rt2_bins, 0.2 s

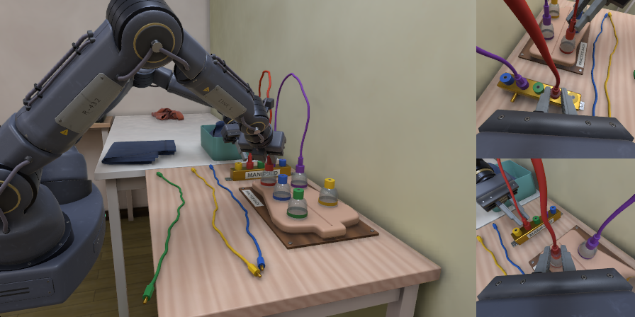R 622 29 113, 45 62 -65, 81 -59 0, 20. L 618 200 72, 16 -69 -71, -97 -22 0, 20. Base. Camera 291 -810 363, 27 93 -27, 96 -27 1

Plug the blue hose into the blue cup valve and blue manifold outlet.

0 126 125 130 122 130 130 210 127 131 130 133 129 126 208 128 128 128
